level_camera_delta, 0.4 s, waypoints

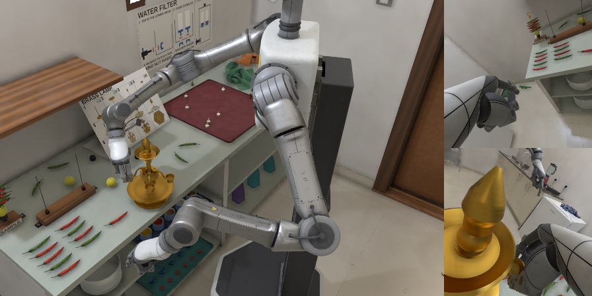R -330 1028 1196, 9 100 -3, 16 -4 -99, 27, tips 15 30 133, 26 74 135, 7 73 135, -11 47 60. L -177 986 733, 0 100 0, 100 0 -3, 0, tips 27 -85 102, 31 -119 131, 6 -43 70, -11 -41 64. Base. Camera 1189, 1 60 80, 100 -2 0

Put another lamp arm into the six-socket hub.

R500508500500500500485t496526491i498487496m500489496r500499500 L500500499t500501501i500501500m501500499r500500501 B500500500
